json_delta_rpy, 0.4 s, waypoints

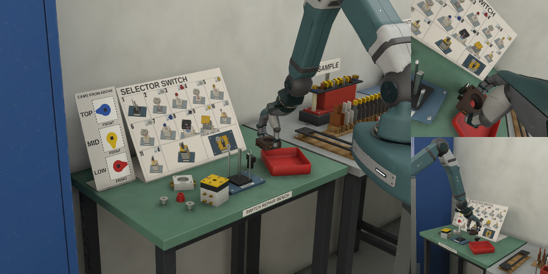R 221 -492 113, 1 1 -100, 26 -96 -1, 53, tips 15 12 124, 24 80 125, 7 80 125. Base. Camera 698 1120 757, -16 -92 -36, -99 17 0

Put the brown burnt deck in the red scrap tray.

{"arm": {"position": {"x": -58.9, "y": -33.1, "z": -40.6}, "rotation": {"roll": -0.2, "pitch": -0.1, "yaw": -7.3}, "grip": 0.40, "thumb": {"thumb_x": 0.9, "thumb_y": 15.2, "thumb_z": -1.8}, "index": {"index_x": -0.6, "index_y": -7.4, "index_z": -0.7}, "middle": {"middle_x": -0.3, "middle_y": -8.5, "middle_z": -1.6}}, "base": {"forward": 0.1, "left": 0.0, "turn_left": 0.0}}
